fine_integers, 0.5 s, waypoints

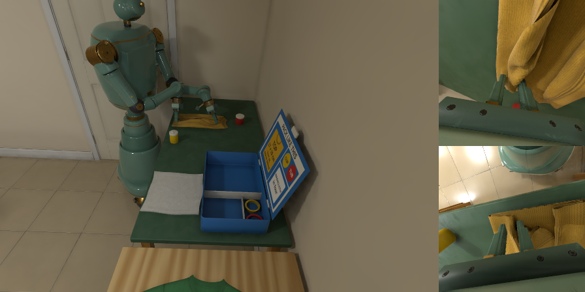R 318 27 789, 6 -24 -97, -31 92 -25, 21. L 575 111 796, 47 -8 -88, -31 92 -25, 25. Base. Camera 1024 -1180 1597, -25 77 -59, 94 34 5
31780,2668,78877,-4942,30533,-3927,2100,57506,11076,79610,-5021,26171,-2390,2476,0,0,0

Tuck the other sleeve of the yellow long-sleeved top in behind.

30914,4354,79953,-5065,31138,-581,2501,56435,14093,80444,-4510,26890,379,2776,-3,3,2
